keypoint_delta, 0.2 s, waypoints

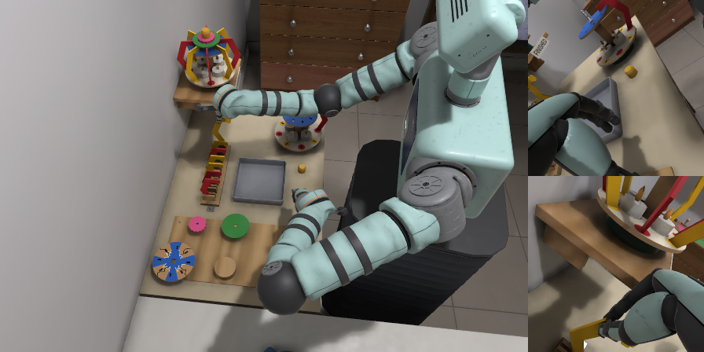R -146 919 883, -26 97 1, 6 1 100, 0, tips 12 33 105, 14 45 106, 4 35 55. L 106 992 589, 0 100 0, 27 0 -96, 65, tips 13 0 105, 18 -78 106, 4 -78 105. Base. Camera 1082, 0 81 58, 100 0 0

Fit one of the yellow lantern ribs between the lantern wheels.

R522477500502499489494499489t501508498i501492497m500500500 L500500500499500505501500496t500500501i500500500m500500500 B500500500
